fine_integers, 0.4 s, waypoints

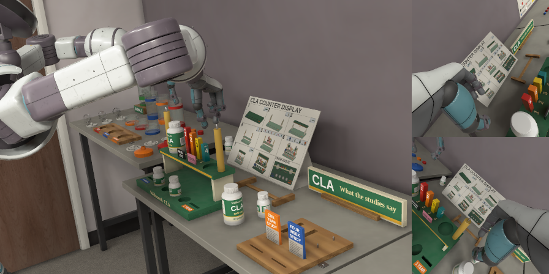R 637 -194 332, 1 0 -100, 97 26 1, 15, tips 22 34 153, 23 83 155, 9 54 93. L 771 209 318, -1 -1 -100, -87 49 0, 49, tips 21 -23 153, 34 -93 154, 9 -93 155. Base. Camera -135 -1506 744, 47 83 -29, 85 -52 -10
63701,-19370,33225,19068,24872,13,1459,2169,3358,15317,2333,8295,15523,856,5419,9284,77146,20938,31780,15783,-26990,109,4920,2131,-2313,15311,3380,-9275,15447,939,-9271,15455,0,0,0

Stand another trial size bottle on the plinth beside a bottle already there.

63660,-19357,33279,19069,24877,26,1461,2160,3371,15317,2325,8277,15521,878,5413,9264,89633,25385,23314,21326,-23086,109,4955,2138,-2321,15313,3383,-9280,15445,941,-9263,15460,-1,6,-1
